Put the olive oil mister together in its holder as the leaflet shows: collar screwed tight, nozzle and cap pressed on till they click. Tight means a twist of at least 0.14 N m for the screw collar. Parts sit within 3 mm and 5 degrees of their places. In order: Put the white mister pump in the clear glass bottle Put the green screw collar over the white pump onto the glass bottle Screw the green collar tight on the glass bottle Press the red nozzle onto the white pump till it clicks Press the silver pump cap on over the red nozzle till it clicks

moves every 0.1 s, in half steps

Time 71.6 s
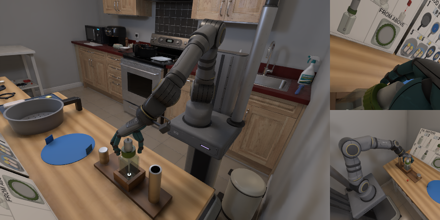C528 R481591352501600501402501479050t513508605i518571606m504571605e545508417

R500498500498414501500
R496498501498448501500
R496498499498476501500
hold
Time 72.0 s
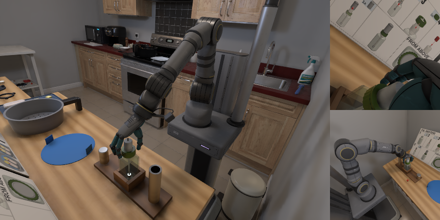C528 R481591352500600500418500442050t513508605i518571606m504571605e544506423

hold
hold
Rt500503500i500499500m500497500
Rt500508500i500493500m500495500
Rt500506500i500490500m500495500
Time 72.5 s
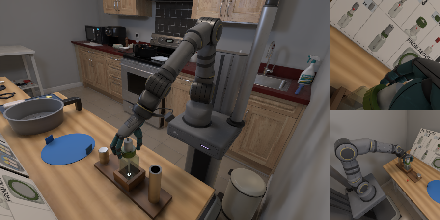C528 R481591351500600500418500442046t513510605i518569606m504568606e544506423

Ri500496500m500495500
Rt500499500i500495500m500495500
Rt500510498i499492498m500497499
Rt501522495i499485496m500494498
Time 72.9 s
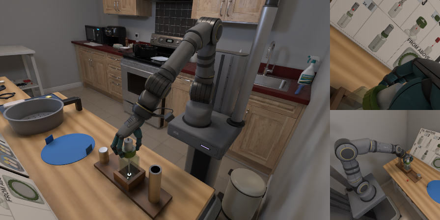C528 R481591351500600500418500442039t513512605i518563606m504564606e544506423

Rt502524494
Rt502524494i500485496m500493498
R498498501500506500500t502523495
R498498501500512500500t502522495m500492498
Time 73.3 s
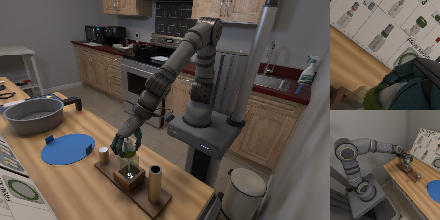C528 R481591351500600500418500443036t513515604i518562605m504564605e544507423

R498498501500516500500t502521495i499485497
R498498501500516500500t502520495i499487497m500493498
R498498501500516500500t503521495i498486497
R496498501500518500500t504522495m500492498
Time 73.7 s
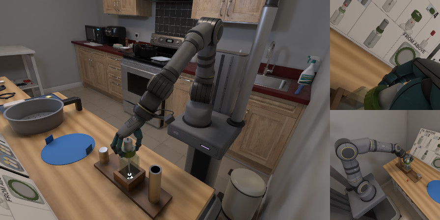C528 R481591351500600500413500451036t511515604i519562605m504565605e544507422

R496498501500518500500t505523494i498485496m500491498
R496498501500518500500t506522495
R496500501500514500500t508521495i499486497m500492498
R498500501500500500500
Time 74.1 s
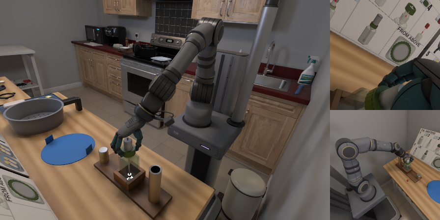C528 R481591351500600500409500460036t508514604i518561605m504565605e545507420

hold
Rt510521496i498488497m499492498
hold
hold
R499498502500504500500t511521495
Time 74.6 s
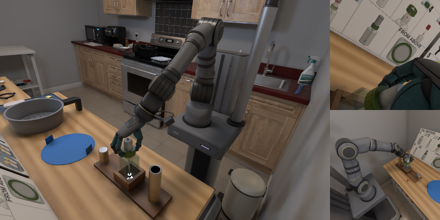C528 R481591351500600500410500457036t509514604i518561605m504565605e544507421

R497498503500506500500t511520496m499493498
R496500501500508500500t511519496i499489497
R496500501500508500500
Rt512520496
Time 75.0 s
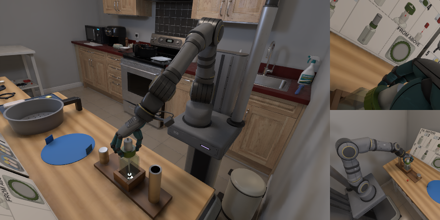C528 R481591351500600500409500459036t510514604i519561605m503565605e545507420

Rt512521495i498488497
R498498501500504500500t512522495i498487497
hold
Rt512523495i497486497m500492499
Rt509518497i498489498m500494499
Rt503506500i499496500m500498500
Rt500499500i500501500m500501500
Rt500499500
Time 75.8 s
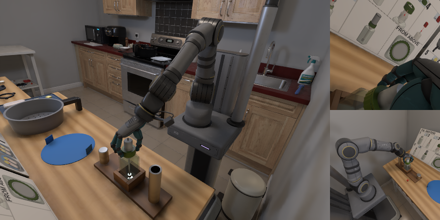C528 R481591351500600500408500461038t509513604i519562606m503565605e545507420

Rt501499500i500502500m500502500
R498500501t501498500i500503500m500503500
Rt502495500i500507500m500506500
Rt503494500i499508500m501504500
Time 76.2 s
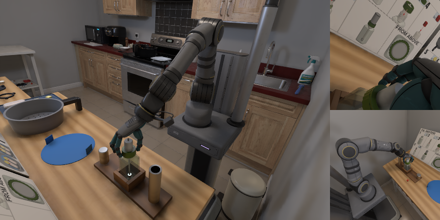C528 R481591351500600500408500461047t510509604i519567606m503569605e545507420

Rt502497500i499505500
hold
Rt501501500i499500500
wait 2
R498474501t500506500i500495500m500494500
R498446501t500511500i500490500m500490500
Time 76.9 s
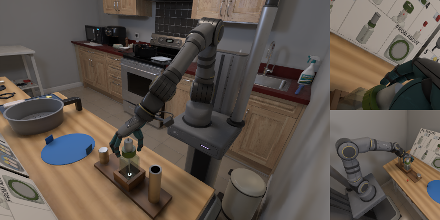C528 R481590351500600500408500462049t513508604i518570606m504570605e545507421

R498418501t500505500i500498500m500498500
R499410502t501515498i500492499m500495499
R497422509t500502500i500496500m500497500
R491446519t500504499i500495499m500497499
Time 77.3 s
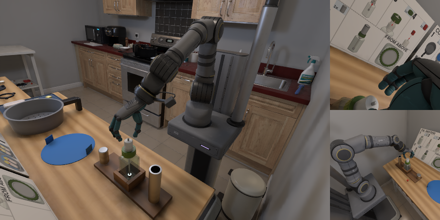C528 R481575352500600500408500462029t513520604i518562605m504563605e546505427

R486486536t501513497i499489498m500493499
R480522552500502500500t500502500i500497500m500499500
R480556565t501509499i500493499m500497500
R484578572499504498500t499492502i500505501m500502501
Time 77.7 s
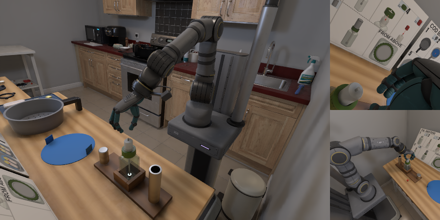C528 R478577360500600500407500462019t513525603i518555605m504559605e547505432

R488592572
R492598571
R493598569
R496594564502502499500
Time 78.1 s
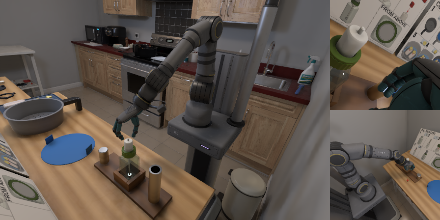C528 R477594373500600499407500463028t512519605i517559605m504560605e547505432

R498578551
R500558535
R499532519
hold
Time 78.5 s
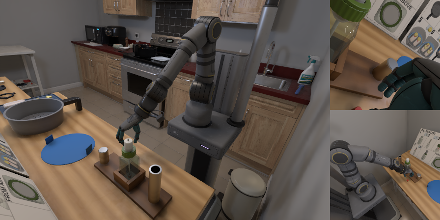C528 R477606381501600500407501464029t512519605i517560605m504560605e544505429

R499502502
hold
hold
R496520501
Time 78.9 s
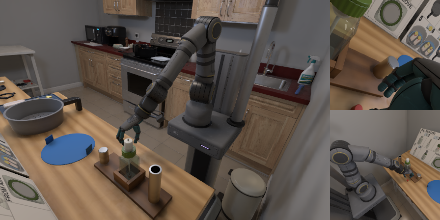C528 R477606381501600500407501464029t512519605i517560605m504560605e544505429

R494542502499502502500
R497558503
R498560501500500500500
R501552502
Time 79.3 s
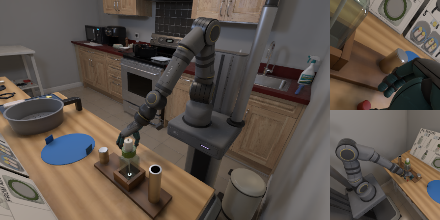C528 R476615382500600500406500465029t512519605i517560605m504560605e541507421

R500544500
R499528498
hold
hold
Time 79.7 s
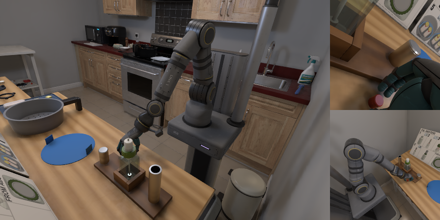C528 R476621381500600500406500465029t512519605i517560605m504560605e536509418

hold
Rt500503500i500499500m500498500
Rt500506500i500495500m500495500
Rm500495500
Rt500506500i500495500m500494500
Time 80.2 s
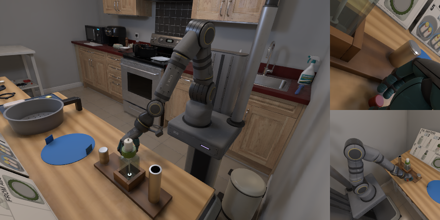C528 R476621381500600500406500465021t512523605i517556605m504557606e536509418

Rt500505500i500495500m500494500
Rt500505500i500495500m500494500
Rt500505500i500495500m500494500
Rt500501500i500499500m500494500
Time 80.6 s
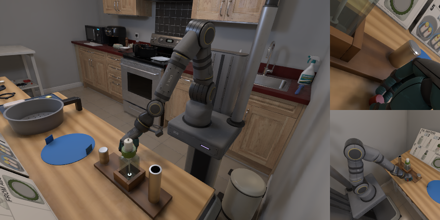C528 R476621381500600500406500465011t512527605i517552606m504550606e536509418

Rt500503499i500498499m500499499
Rt501507497i500496498m500499498
Rt501512496i500493498m500498498
hold
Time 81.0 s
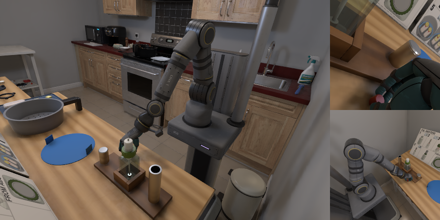C528 R476621381500600500406500465010t513528604i518551605m503550605e536509418

R498498501t501510497
R499480502t501507498i500495498
R499456502
R500440500
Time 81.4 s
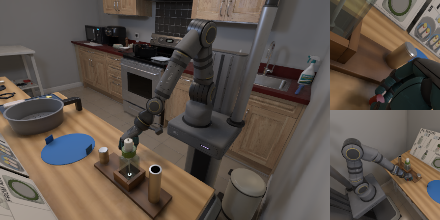C528 R476618382500600500406500465009t513529604i518551605m503550605e539508420

R499440498500498500500
R499444498
R498448499
R498434501500498500500
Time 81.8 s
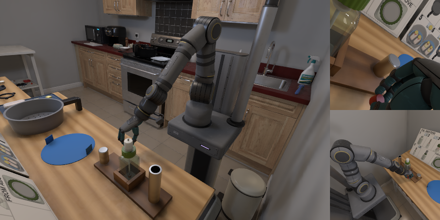C528 R476607382499600500407500464009t513529604i518551605m503550605e544506428

R498412501500496500500
R500392500499496498500
R502384499501496498500
R502384493501496498500t501509497i499494498
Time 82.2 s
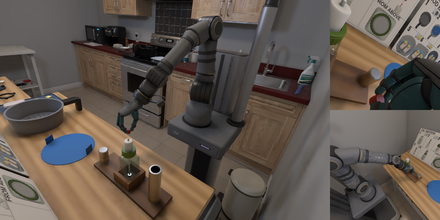C528 R476589382500600500407500462009t513529604i518551605m503550605e549505441

R502386487502496499500t501510497i499493498m500496498
R504402463500494500500
R509430433500490500500t501510497
R513462404502488499500
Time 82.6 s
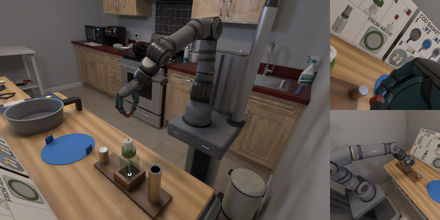C528 R477571376500600500409500459009t513529604i518551605m503549605e551505446

R517486390502488499500t501507498i499495498m501498499
R517498395500488500500i499494498m501497499
R513502412500490500500t501509498
R510510436498492501500t501510497i500493498
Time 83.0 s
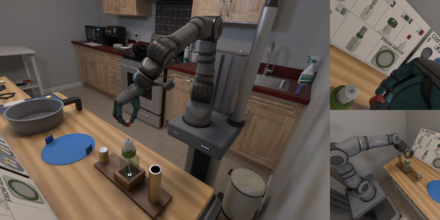C528 R480569357500600501412501452009t513528604i517551605m504550605e547505433

R504522459t500508498i500495499m500497499
R502526479
hold
R499506498
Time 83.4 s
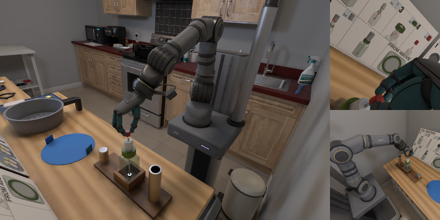C528 R481573352500600500413500451009t512528604i518551605m503550605e547505428

hold
hold
R498508501498500501500
R501514502496500501500
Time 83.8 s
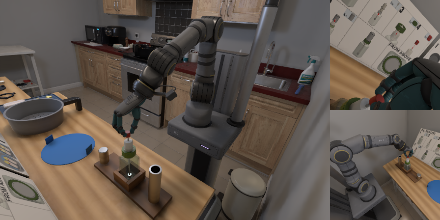C528 R481574352499600500413499451009t512528604i518551606m503550605e547505428

R501518502496500501500
R501514502
R498508501
hold
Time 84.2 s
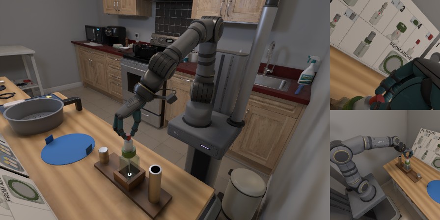C528 R481576352499600498413498451009t512528604i518551605m503550605e547505429

hold
Rt501509498i499494498
Rt501510497i499493497
Rt502513496i499491497m500496498
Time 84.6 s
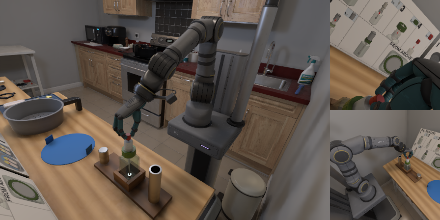C528 R481576352499600498413498451009t512528605i517550605m503550605e547505429

R498506501t502519492i499487495m500493497
R498508501t502517493i500489496m501494497
R498510501t502515495i500490497m501495498
R498512501t502516494i500489496m501494498
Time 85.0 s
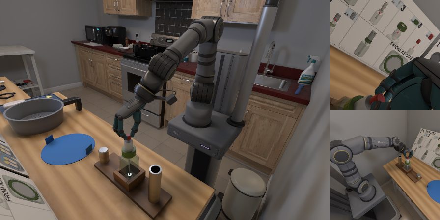C528 R481576352499600498413498451008t513529604i518550605m504549605e547505428

R498514499500500500500t502518493i499487495
R498516499m500493497
R498516501t502519493i498487495
R498516501
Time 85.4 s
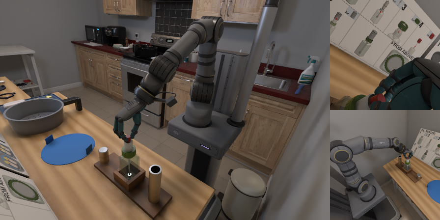C528 R481578352499600498413498451007t512529604i518550605m503549605e546505428

hold
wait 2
R498506501t501510497i500494498m500497499
R498502501t500501500i501500500m500499500
Rt500499500i500501500m500501500
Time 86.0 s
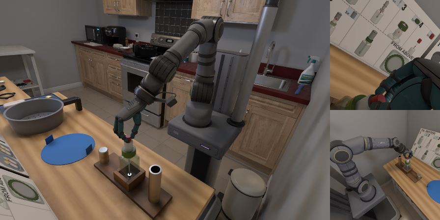C528 R481578352499600498413498451009t512529604i518550605m503549605e547505428

Rt500498500i499502500m500502500
Rt500498500i499502500m500502500
Rt500498500i500503500m500503500
Rt500493500i500507500m500508500
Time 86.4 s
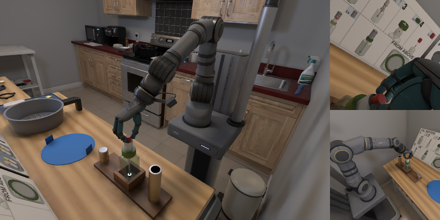C528 R481578352499600498413498451014t512526604i517553605m503551605e546505428

hold
Ri500504500
Rt501498500
hold
hold
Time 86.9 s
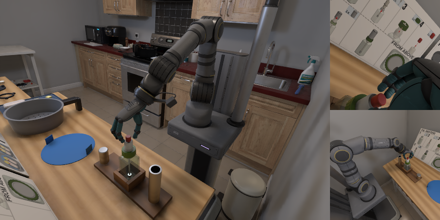C528 R481578352499600498413498451026t513520605i517559605m503559605e546505428

hold
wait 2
Re507500496
hold
Re512500492
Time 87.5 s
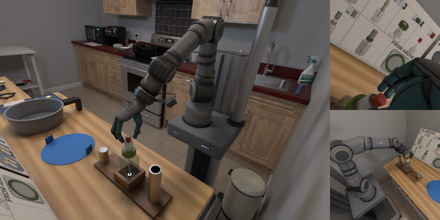C528 R481578352499600498413498451026t513520605i517559605m503559605e547505428

hold
Re516502489
Re520502484
R499494498t500497500i500503500m501503500e524502482
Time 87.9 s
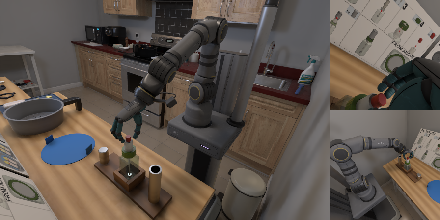C528 R481578352499600498413498451026t513520605i517559605m503559605e550506426

R498474501t500492500i500508500m501508500e511500501
R497458503t500488500i500512500m500512500e505498515
R491460511496504499500e510498512
R486472517492512500500m500506500
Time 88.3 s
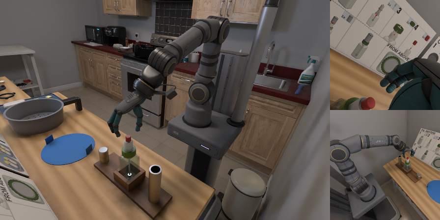C528 R481572353499600497412498452048t513509605i518570605m503570605e552505427

R482488524485520500500
R479500529481528499500
R475510535477532499500
R472516538475536499500
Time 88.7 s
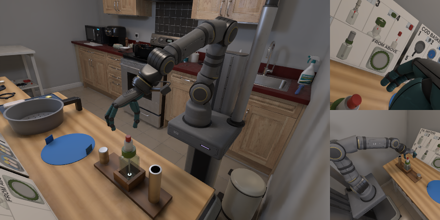C528 R477572358498599484405493468051t513508605i518571605m504571605e558506425

R472522540475536499500
R473526542477536499500
R474530539477534499500
R472534540477534499500
